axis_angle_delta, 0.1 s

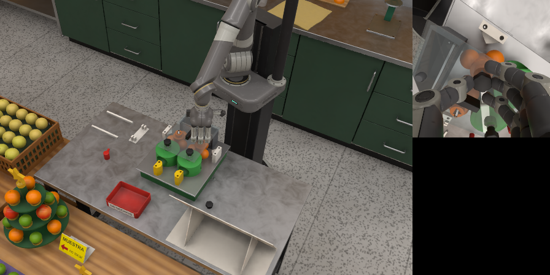R 401 100 198, 0 0 -100, 72 69 0, 24, tips 0 -23 174, 30 13 175, 0 25 178, -30 13 175. Base. Camera 1385 1008 1572, -52 -46 -72, -69 72 4

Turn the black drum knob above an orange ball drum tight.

position: 0.1 0.2 -0.1; rotation: 0.00 -0.02 -1.00 26.5; gripper: 0.9; thumb: 0.0 1.6 -0.6; index: 0.0 0.0 0.0; middle: 0.0 -1.3 -0.4; ring: 0.0 0.0 0.0
base: 0.0 0.0 0.0
